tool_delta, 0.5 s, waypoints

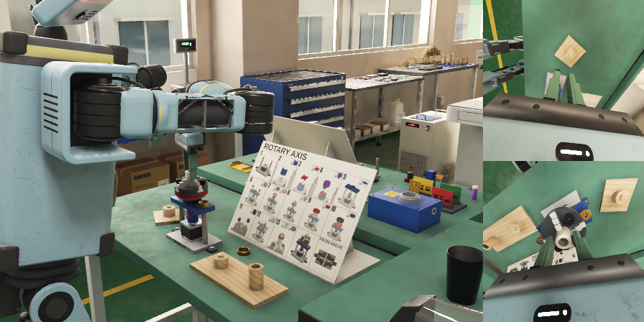R -152 430 1357, 0 100 0, -42 0 91, 37. L -273 384 1513, 0 100 0, 77 0 63, 15. Base. Camera 643, 0 28 96, 100 2 0

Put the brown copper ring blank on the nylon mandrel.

R467452470500500487510 L500500500500499500500 B500500500
